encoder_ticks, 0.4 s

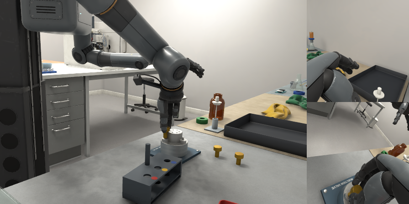R joints 35 79 -70 119 95 -33 -50, 411 -206 96, 0 -1 -100, 14 99 0, 15, tips 18 32 123, 25 63 124, 6 65 124, -14 42 56. L joints -12 34 -24 117 -1 -21 75, 541 152 216, 43 -64 -64, -90 -29 -33, 96, tips 17 13 122, 29 -106 123, 6 -107 125, -18 -107 121. Torso joints 772. Base. Camera 341 -972 337, 4 98 -21, 100 -3 4
2441,2945,1254,3404,3130,1674,1478,15,18,32,123,25,63,124,6,65,124,-14,42,56,1917,2431,1770,3382,2032,1804,2905,96,17,13,122,29,-106,123,6,-107,125,-18,-107,121,772,0,0,2048

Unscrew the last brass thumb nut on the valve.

2535,2794,1276,3232,3283,1278,966,1,18,55,114,24,53,121,6,52,119,-13,42,57,1916,2433,1771,3382,2033,1806,2905,96,17,13,122,29,-106,124,6,-107,125,-18,-107,121,772,0,0,2048
